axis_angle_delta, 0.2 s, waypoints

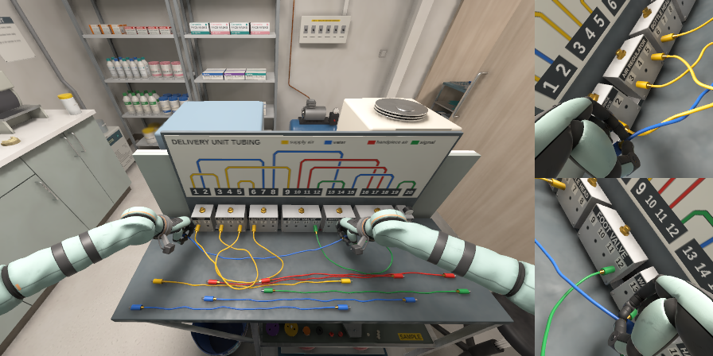R 464 -247 75, -1 0 -100, 94 33 -1, 0, tips 15 31 90, 16 45 92, 6 38 53. L 468 260 76, -1 0 -100, -92 39 1, 0, tips 15 -31 90, 16 -44 91, 5 -37 53. Base. Head 0 38. Camera 95 -1 641, 77 0 -64, 0 -100 0

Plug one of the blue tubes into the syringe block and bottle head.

right position: 1.0 3.0 0.0; rotation: 0.00 -0.05 1.00 9.0; gripper: 0.0; thumb: 0.0 0.5 -0.3; index: 0.1 -0.6 -0.3; middle: 0.0 0.0 0.0
left position: 0.4 -0.8 0.2; rotation: -0.06 -0.05 -1.00 8.0; thumb: 0.0 -0.5 -0.3; index: 0.1 0.5 -0.3; middle: 0.0 0.0 0.0
base: 0.0 0.1 0.0
head: 0.0 -0.1
